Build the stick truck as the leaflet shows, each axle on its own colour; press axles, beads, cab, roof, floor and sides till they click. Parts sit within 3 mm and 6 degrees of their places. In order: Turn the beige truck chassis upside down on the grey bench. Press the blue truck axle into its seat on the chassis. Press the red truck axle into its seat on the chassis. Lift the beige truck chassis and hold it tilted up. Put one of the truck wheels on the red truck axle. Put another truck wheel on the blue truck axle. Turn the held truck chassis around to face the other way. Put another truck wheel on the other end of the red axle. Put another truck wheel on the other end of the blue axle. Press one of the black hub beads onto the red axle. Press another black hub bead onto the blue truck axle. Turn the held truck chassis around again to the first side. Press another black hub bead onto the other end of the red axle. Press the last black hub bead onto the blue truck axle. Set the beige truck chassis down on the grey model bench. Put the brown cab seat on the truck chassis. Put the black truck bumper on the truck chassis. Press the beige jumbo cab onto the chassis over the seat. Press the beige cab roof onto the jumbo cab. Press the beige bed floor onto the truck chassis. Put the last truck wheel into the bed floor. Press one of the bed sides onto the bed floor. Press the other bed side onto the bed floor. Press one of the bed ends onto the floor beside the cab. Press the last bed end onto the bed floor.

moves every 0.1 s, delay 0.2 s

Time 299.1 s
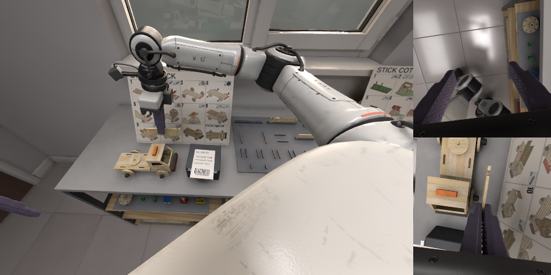C549 R455589334487599500502500600003e538535335 L399590255500600499502501600087e376527185 E467549

R461502489
R473510493
R486519497
R495525500
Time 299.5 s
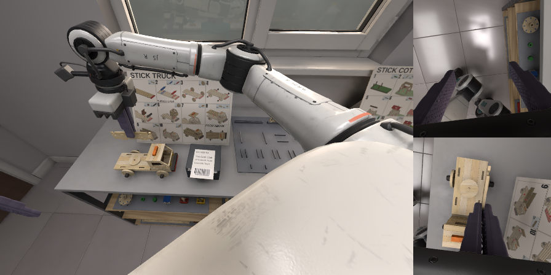C549 R434587327487599500502500600003e517532328 L399590255500600499502501600087e376527185 E467549

R499528501
R500528501
R500526500
R500522500
